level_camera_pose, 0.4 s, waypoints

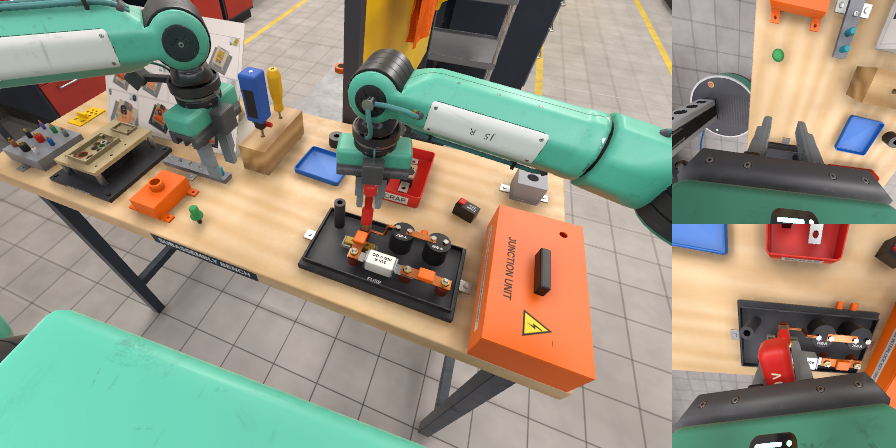R 59 418 402, 0 100 0, 99 0 -12, 21. L -196 368 440, 0 100 -1, 39 0 92, 34. Base. Camera 538, 0 77 64, 100 0 0
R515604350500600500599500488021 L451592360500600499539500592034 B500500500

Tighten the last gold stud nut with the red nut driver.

R514604351500600500546500411000
